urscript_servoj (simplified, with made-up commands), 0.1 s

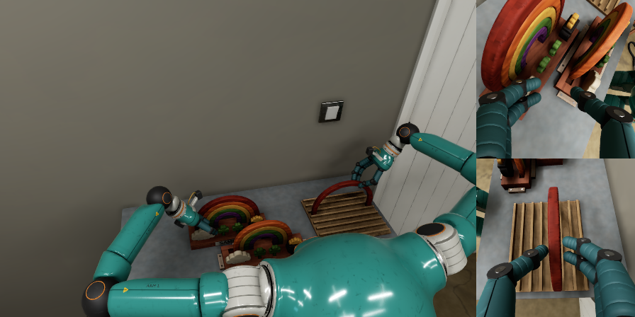R joints 67 85 -53 93 -53 76 -160, 463 -295 145, -1 58 -81, 100 0 -1, 19, tips 0 -19 146, 12 17 147, -12 18 147. L joints 25 82 -8 115 -69 73 -116, 388 277 114, 9 -58 -81, -86 -46 23, 40, tips 0 29 146, 12 -28 147, -12 -28 147. Torso joints 472. Base. Camera -372 332 1016, 76 -16 -63, -21 -98 -1
right: servoj([1.1721, 1.4819, -0.9238, 1.6220, -0.9288, 1.3233, -2.7927])
right: rq_move(216)
right: set_thumb([0.000, -0.019, 0.146])
right: set_index([0.012, 0.017, 0.147])
right: set_middle([-0.012, 0.018, 0.147])
left: servoj([0.4335, 1.4252, -0.1438, 2.0143, -1.1993, 1.2742, -2.0287])
left: rq_move(174)
left: set_thumb([0.000, 0.029, 0.146])
left: set_index([0.012, -0.028, 0.147])
left: set_middle([-0.012, -0.028, 0.147])
set_torso([0.472])
set_base([0.000, 0.000, 0.0000])

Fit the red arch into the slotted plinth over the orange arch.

right: servoj([1.1701, 1.4823, -0.9240, 1.6250, -0.9304, 1.3191, -2.7916])
right: rq_move(255)
right: set_thumb([0.000, -0.014, 0.146])
right: set_index([0.012, 0.011, 0.147])
right: set_middle([-0.012, 0.013, 0.147])
